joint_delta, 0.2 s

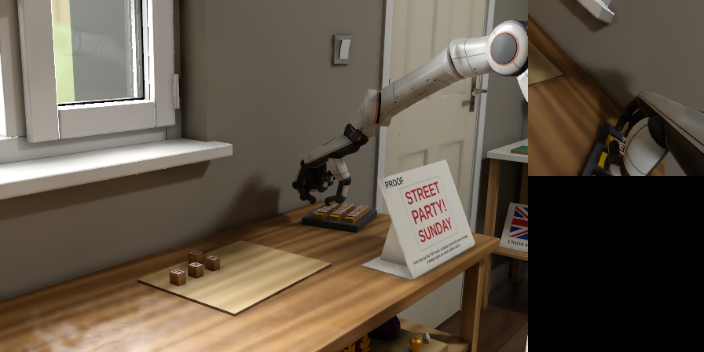R joints 33 34 83 22 41 -64, 709 -314 802, -1 0 -100, 100 -3 -1, 10, tips 25 44 155, 25 89 156, 9 62 102, -14 57 91, -30 56 82. Torso joints 349. Base. Camera 178 1162 1218, 42 -88 -21, -90 -43 1

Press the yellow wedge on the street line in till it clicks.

R507484472461549515499t500498500i500501501m500500503r500500502l500501501 B500500500
